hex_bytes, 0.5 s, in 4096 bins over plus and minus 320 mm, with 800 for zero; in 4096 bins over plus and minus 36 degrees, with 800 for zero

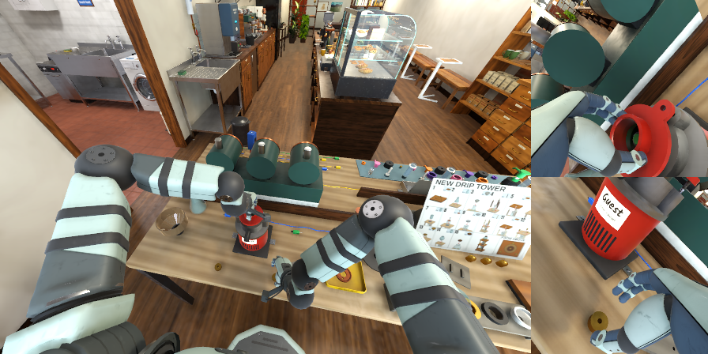R 38 714 212, -21 98 -1, -4 0 100, 49, tips 12 8 104, 20 70 105, 5 70 105, -8 34 55. L -52 548 370, -1 100 -1, -15 -1 -99, 44, tips 13 -11 104, 20 -68 105, 5 -68 105, -9 -36 47. Base. Head 10 45. Camera 1564, 0 71 71, 100 0 0

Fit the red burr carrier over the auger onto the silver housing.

80080080080080080062F800800800800800800800800800800800800800803845800800800A1E800800800800800800800800800800800800800800800800800
